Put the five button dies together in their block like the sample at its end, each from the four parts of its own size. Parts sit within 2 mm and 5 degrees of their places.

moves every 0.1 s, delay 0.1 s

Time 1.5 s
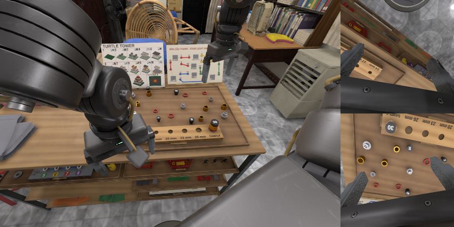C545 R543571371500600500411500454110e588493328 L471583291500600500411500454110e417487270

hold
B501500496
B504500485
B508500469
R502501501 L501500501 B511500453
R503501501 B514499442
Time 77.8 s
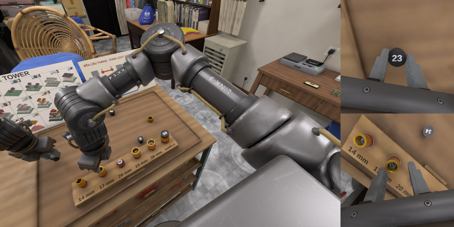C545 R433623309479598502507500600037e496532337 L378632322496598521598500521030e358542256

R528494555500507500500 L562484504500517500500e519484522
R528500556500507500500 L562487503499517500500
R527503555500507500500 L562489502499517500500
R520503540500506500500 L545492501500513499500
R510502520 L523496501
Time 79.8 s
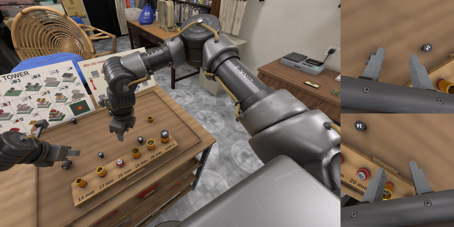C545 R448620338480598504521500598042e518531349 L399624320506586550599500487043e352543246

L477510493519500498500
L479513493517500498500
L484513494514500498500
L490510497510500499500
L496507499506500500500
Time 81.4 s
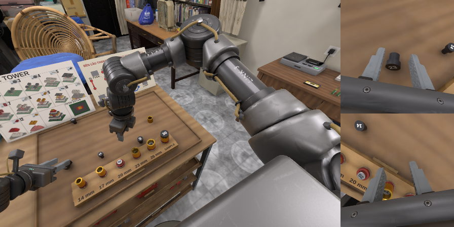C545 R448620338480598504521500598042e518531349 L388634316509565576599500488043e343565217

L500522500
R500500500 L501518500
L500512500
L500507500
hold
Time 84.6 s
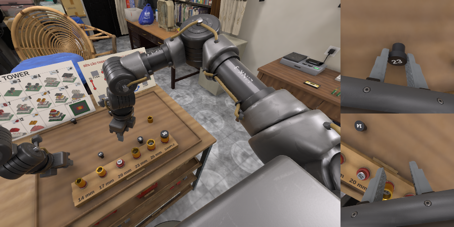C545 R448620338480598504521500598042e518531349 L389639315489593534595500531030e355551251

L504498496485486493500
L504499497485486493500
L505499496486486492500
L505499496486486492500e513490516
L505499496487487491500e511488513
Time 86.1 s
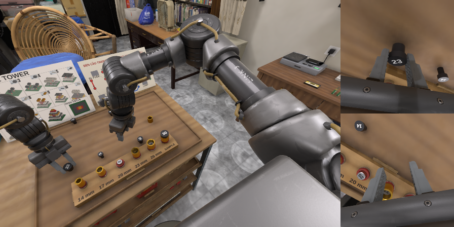C545 R448620338480598504521500598042e518531349 L395638310525595481561500579030e367547268

L500499500500500500500
hold
hold
L500501500500500501500
L500503500501500501500
L500505499501500502500
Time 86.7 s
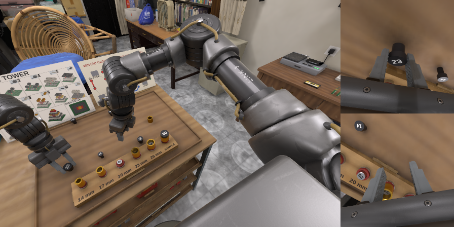C545 R448620338480598504521500598042e518531349 L395638310526595481561500579030e367548268

L500505499
L500504500501500501500
L500504500
hold
hold
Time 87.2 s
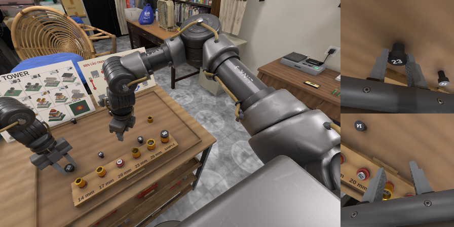C545 R448620338480598504521500598042e518531349 L395641310524596482561500579030e367549268

L500500500
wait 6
L500500500500500500511
hold
hold
hold
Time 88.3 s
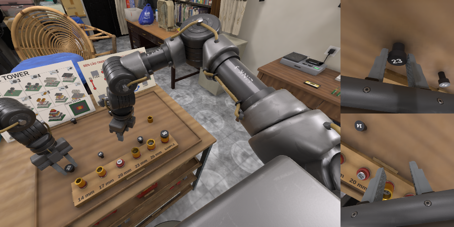C545 R448620338480598504521500598042e518531349 L395641310524595482561500579032e367549268

hold
hold
L500497499
L500491499
L500487500501502501500
L500489500502507503500
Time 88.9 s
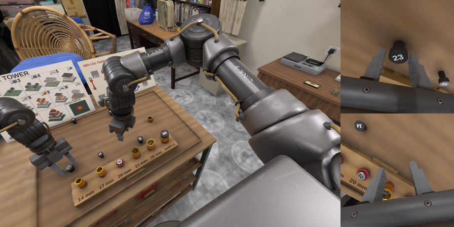C545 R448620338480598504521500598042e518531349 L395641310524595482561500579041e366548267

L500492500504512505503
L500495500506516506500
L500496500507518507500
L500496500507519506500
L500496500507518506500
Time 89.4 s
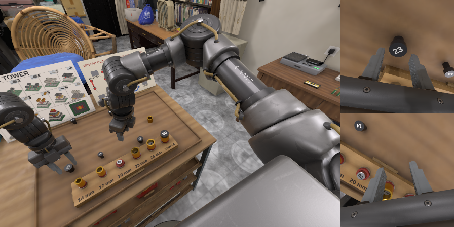C545 R448620338480598504521500598042e517531349 L395637310515598485573500569044e367544267

L500496500508518505500
L500496501509518505500
L500496500509519505500
L500496500509518504500
L499496500509518503500
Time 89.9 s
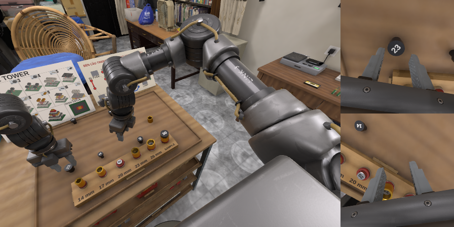C545 R448620338480598504521500598042e518531349 L395635311502600497591500541044e365540265

L499496501509518502500
L499496501509519502500e492494488
L500496501509518502500
L500496501509517501500
L499497501508515501500
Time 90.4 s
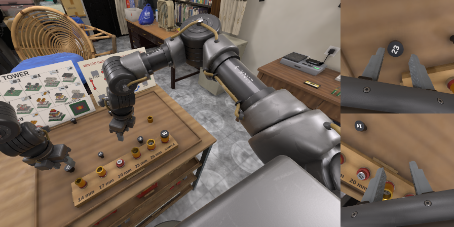C545 R448620338480598504521500598042e518531349 L394633311499599512599500511044e362537260

L499498501506511500500
L499500501504507500500
hold
L501500500
hold
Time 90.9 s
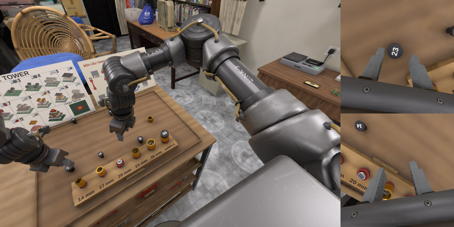C545 R448620338480598504521500598042e518531349 L394632311501598521600500495044e358538255

hold
L499501501
L497503502
L497506502
L498508501
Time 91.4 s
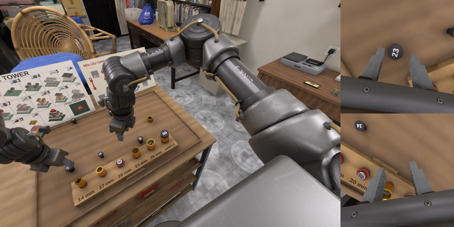C545 R448620338480598504521500598042e518531349 L394632312501598521600500495044e358538255

L499511500
L500514500
L500514500
L500511500
L500507500
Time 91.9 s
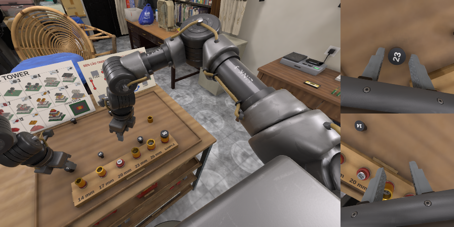C545 R448620338480598504521500598042e518531349 L393638312501598521600500495044e358542256

L501504500
hold
hold
L500500500
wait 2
L500500500500500500460
L500499500500500500460
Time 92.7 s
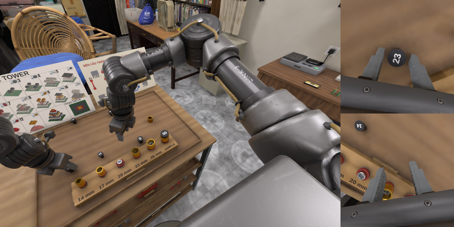C545 R448620338480598504521500598042e518531349 L393640312501598521600500495044e358543256

R502499503 L501493500500501500460
R504498507500501500500 L504485501500502500500
R508498516500502500500 L517475503500505500500
R512499523500503500500 L533470506500508500500e514478515
R517502532500503500500 L548471509500510500500e522476524
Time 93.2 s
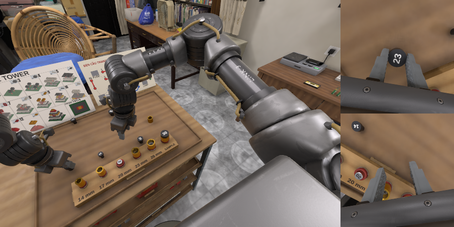C545 R449620340480598505521500598042e520530349 L394637312501598521600500493030e359540257

R520504538500504500500 L556475511500512500500e528480530
R522507541500505500500 L560481511499513500500e534484534
R521508542500506500500 L561483512500514500500e535486533
R521509541500506500500 L562486511500514500500e538489533
R521510541500505500500 L562488511500514499500e540491531
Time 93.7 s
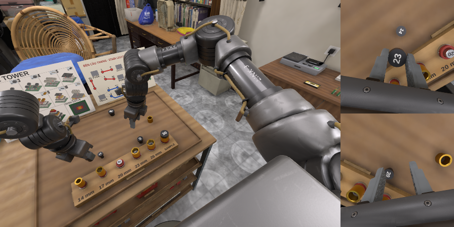C545 R458622358480598506529500596042e529533353 L420624317505598520596500473030e372531270

R520511539500505500500 L562490511500514499500
R520514539500505500500 L562491512500514500500
R517515533501504500500 L560493511500513500500
R514516527501504500500 L554496510500510500500
R509513517 L540500507500507499500
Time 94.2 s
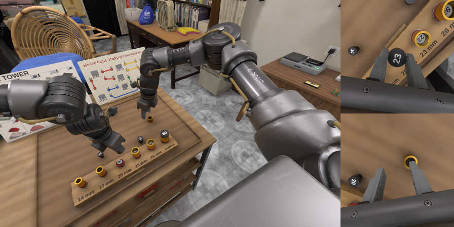C545 R468628376481598507536500593042e536537355 L450620322509598518588500452030e393528284

R504510508 L524504504501505499500
R500505502 L509503502
L502502500
hold
hold
